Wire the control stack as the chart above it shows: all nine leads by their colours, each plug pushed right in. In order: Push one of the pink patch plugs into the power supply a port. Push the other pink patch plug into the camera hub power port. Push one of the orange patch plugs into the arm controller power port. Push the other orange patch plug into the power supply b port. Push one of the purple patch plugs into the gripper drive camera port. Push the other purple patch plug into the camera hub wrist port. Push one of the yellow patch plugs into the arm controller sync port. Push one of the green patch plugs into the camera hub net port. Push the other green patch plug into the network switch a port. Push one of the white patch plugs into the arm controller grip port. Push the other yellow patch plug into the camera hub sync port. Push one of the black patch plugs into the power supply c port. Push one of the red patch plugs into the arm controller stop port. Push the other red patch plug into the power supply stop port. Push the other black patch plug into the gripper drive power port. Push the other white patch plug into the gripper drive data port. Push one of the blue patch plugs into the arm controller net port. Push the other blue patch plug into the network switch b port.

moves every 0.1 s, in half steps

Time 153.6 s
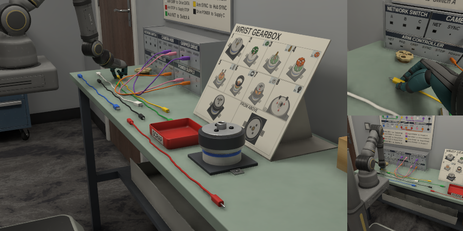C517 R440604724487582556596496528003t515527605i513549606m505537562e408493672

Rt500519492i503483491m500500497
Rt501524489i504479489
Ri504479490m500500497
R502496500t500522490m500500497
R502486500t499515495i502485494
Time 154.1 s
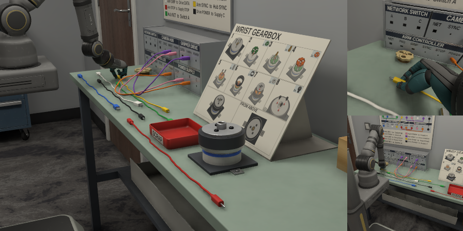C517 R440604724487582556596496528000t514530604i514548605m505537558e408493672

R501472498t499509497i501490496m500500497
R500458498
R500458498m500500498
Rm500500498
hold
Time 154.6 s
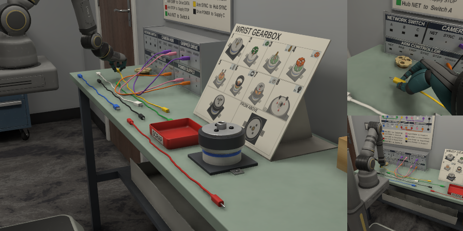C517 R440597724487582556596496528001t514529604i513549605m505537555e404487669

hold
R512492497500514500500i502490497m500501498
R523486492500530500500
R531484491500540500500
R533484490500542500500t501511497i502488496
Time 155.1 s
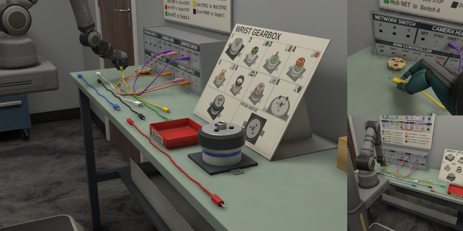C517 R444595723497582558599496511002t514529604i514549606m505538553e401486670

R531484493499542502500
R531484493499544502500
R529486493500544500500t501514495i501486494
R529488491500544500500t502516494i502484493
R529492493500542500500t502518493i503482492e469504534
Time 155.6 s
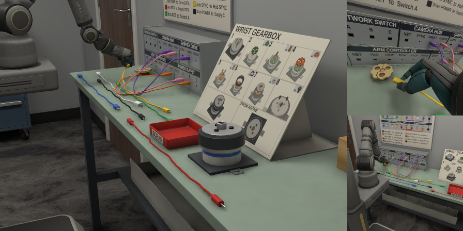C517 R452591721515582555597498477002t514529604i514548605m505538552e394485675

R528494495500542500500t503520491i504481491
R526498498500542500500t502522490i503479489
R526502498500544500500
R526506498500544502500i504479490
R524508498500544502500t502518493i503481492
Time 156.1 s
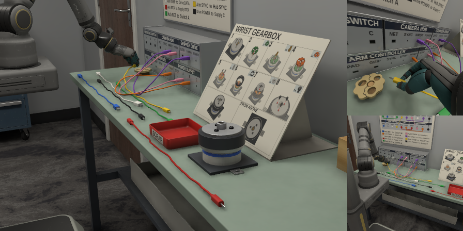C517 R458592720532582548584498446001t514530604i514548605m505538552e389488683

R524508498500544502500t502516494i503483493
R524510498500544500500t501509497i501489496
R523512501500542500500
R523514503500542500500t502509497
R525514500500544502500
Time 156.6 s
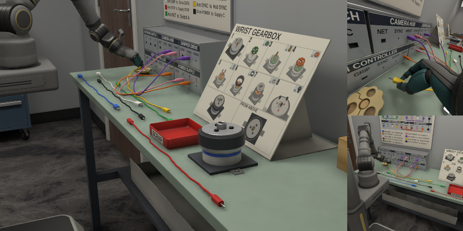C517 R464594720546582534561499421002t514529604i514549605m505538552e392495689

R525514502502542501500
R528512504502538501500
R530510507500530500500
R531506509500518500500
R527502508
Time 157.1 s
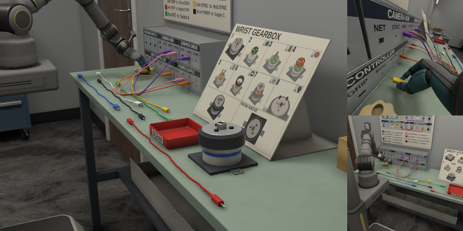C517 R471597722552582522540500408002t515529604i514549605m505538552e398504692

R520500506
R515498503
R509498502
hold
hold
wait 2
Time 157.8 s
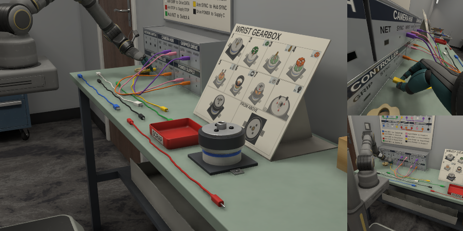C517 R473597723553582523540500408002t515529604i514549605m505538552e400506692

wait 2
R506500499501502498500
R510500500503502495500
R513502503
R513500503
R513500503
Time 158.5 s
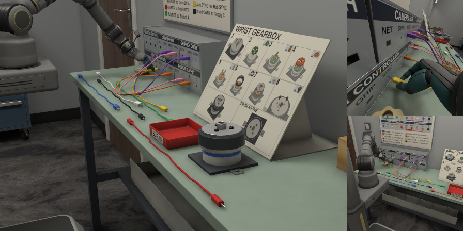C517 R475597723555581523539500408002t515529604i514549605m505538552e400507692

R511498504
R507500502
hold
Rt503512496i502488495
Rt503515495i502485494
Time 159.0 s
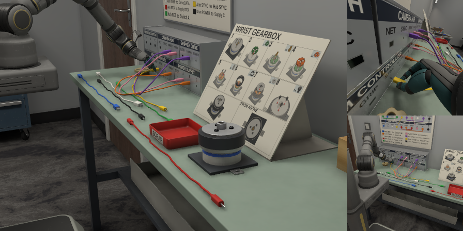C517 R476597724555581523539500408002t515529604i514549605m505538552e401508692

Rt503517494i502483493
R504498501t503522491i503479490
R509500502t504529486i506472484
R514500505t504529485i506471483
R518500508i506471483
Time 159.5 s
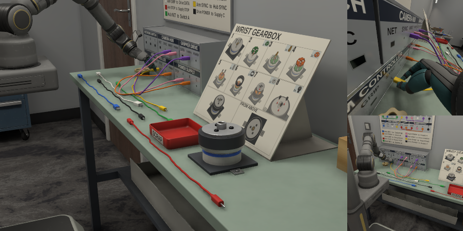C517 R477597724555581523539500408000t515531604i514548605m505538552e401509693

R521500509
R523500511
R523500511
R523500511t503528485
R516502506
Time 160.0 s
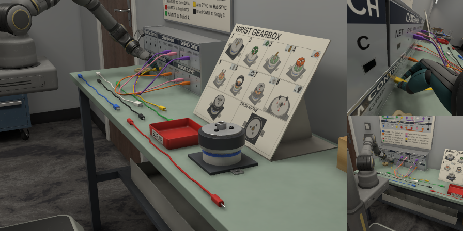C517 R479597726554581523539500408000t512532603i513549605m505538552e403511693

hold
hold
R503502497
R494500491
R494500491
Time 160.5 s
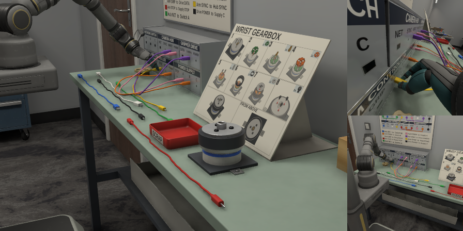C517 R479597725555580523539500408000t512532603i513549605m505538552e402510692

hold
Rt503526487i506473485
Rt503528485i506470483
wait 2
R499500496t501515494i502484493
R501500498t499500500i499500500
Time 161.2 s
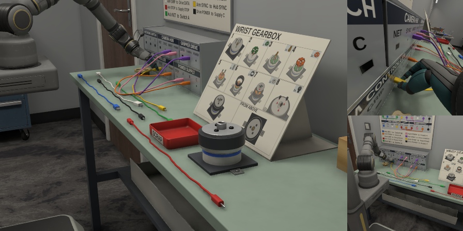C517 R479597725555580523539500408001t513531604i513549605m505538552e402510692

Rt500499500i500501500
Rt500499500i500502500
R499498496t500499500i500502500
R497494497t500498500i500502500
R486480491t500493500i500506500m500499504
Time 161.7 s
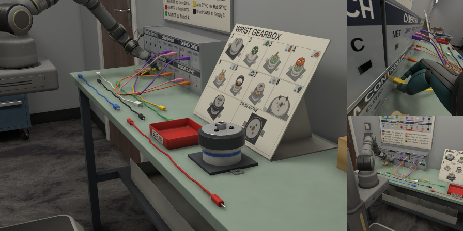C517 R479596725555581523539500408006t513527604i513553606m505538553e402509692

R472464486t500492500i500505500m500500504
R454448478t500495500m500499503
R440440471t500499500m500498504e456426478
R434432458m500499504
R434424448m500500502
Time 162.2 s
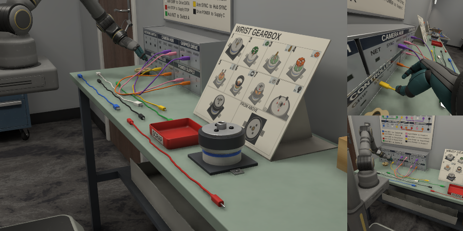C517 R467584719555580524540500408013t513522604i513557606m505536559e394495688

R439418436m500500502
R444420429498496500500m500500502
R458438428498484500500
R473458432498470500500m500500502
R493480444498462500500
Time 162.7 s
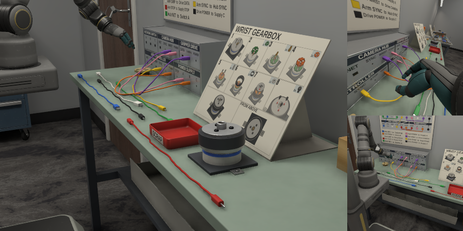C517 R456569704552580530551500414013t513522604i513557606m506536562e383478671

R509494459498460500500
R526504473498460500500
R537510481498458500500
R533514484498458500500
R518520481500458500500
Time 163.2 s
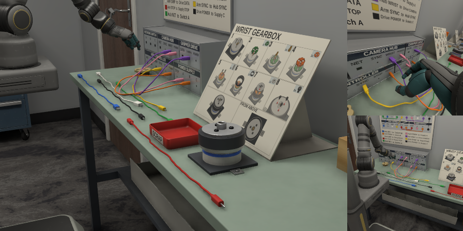C517 R461571699539581544576498435013t513522604i513557606m506536562e382474664

R501524479500458500500
R490526476500458500500
R482528476498456500500
R478530477498456500500
R481530480500456500500
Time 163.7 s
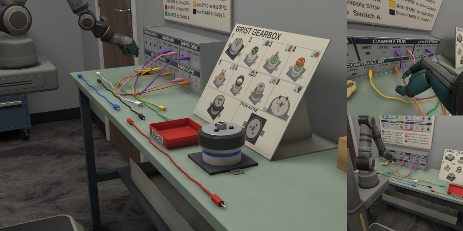C517 R458577694522582553593498464013t513522604i513557606m506536562e386474659

R488530482500456500500
R490530484500456500500
R485530481500456498500
R476530477500456498500
R467530475500456500500
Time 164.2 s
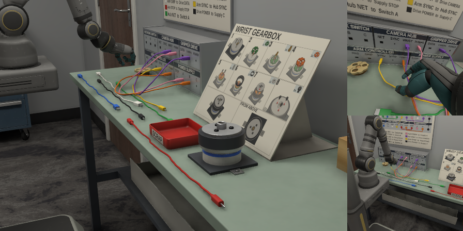C517 R453585689504582557600497498013t513522604i513557606m506536562e394477654

R474530477500456500500
R486530483500456500500
R494532485500456500500
R495530487500458500500
R495524489500466500500
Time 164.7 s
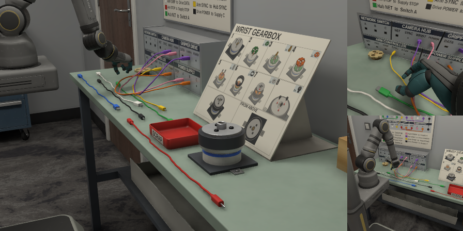C517 R449592685485582556595497531013t513522604i513557606m506536562e404482649

R498516492500476500500
R501508496
R501504498
hold
hold
hold
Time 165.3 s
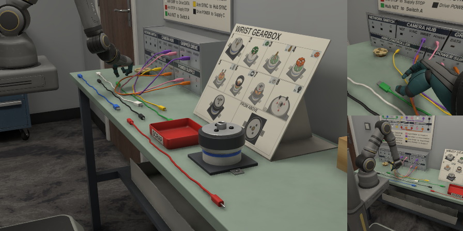C517 R449593685481582554592497538013t513522604i513557606m506536562e407484648

R491510514500506500500e502504516
R480522527500514500500
R474532537500518500500
R475532535500518500500
R481532525500514500500
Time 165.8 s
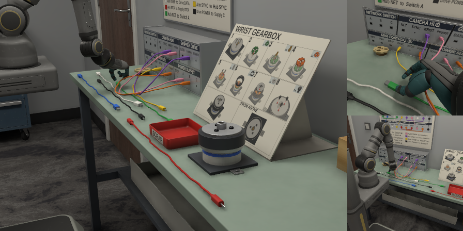C517 R445599691486582556596497528013t513522604i513557606m506536562e409487653

R487530515
R496528507
R500524502
R500516500
R500506500500502500500
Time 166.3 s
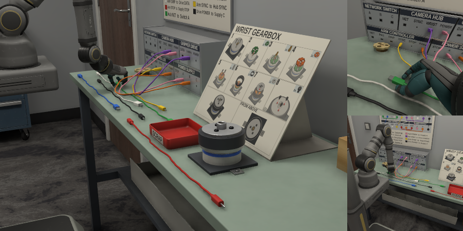C517 R443604692488582556596497526012t514522604i513557606m506536562e413491656

R500504500
Rt498499501
hold
Rt498501501i500496500
Rt498504500i500494500
Rt498505500i500494500
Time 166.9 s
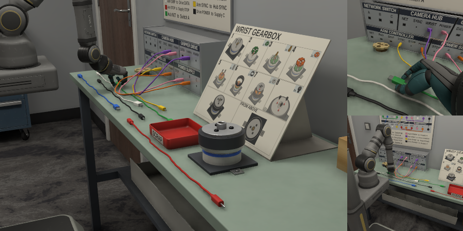C517 R443604692488582556597497525009t515524605i513553606m506536562e413491656

Rt498506500i500494500
Rt498506500i500494500
Rt498507499i500496499
Rt499512496i502489496m500501499
Rt500521491i504481491m500500498
